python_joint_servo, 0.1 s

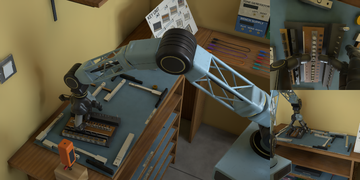R joints -37 48 -18 81 13 54 83, 766 327 38, 0 -5 -100, 40 -92 4, 18, tips 0 -23 157, 30 100 174, 0 18 160, -30 101 174. Torso joints 445. Camera -124 1021 1223, 49 -56 -67, -76 -65 0
arm.servo_j([-0.647, 0.829, -0.319, 1.417, 0.234, 0.950, 1.451])
arm.gripper.move(0.018)
arm.move_thumb(0.000, -0.023, 0.157)
arm.move_index(0.030, 0.100, 0.174)
arm.move_middle(0.000, 0.018, 0.160)
arm.move_ring(-0.030, 0.101, 0.174)
torso.move(0.445)

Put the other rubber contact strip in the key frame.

arm.servo_j([-0.649, 0.825, -0.323, 1.416, 0.229, 0.956, 1.452])
arm.gripper.move(0.022)
arm.move_thumb(0.000, -0.027, 0.158)
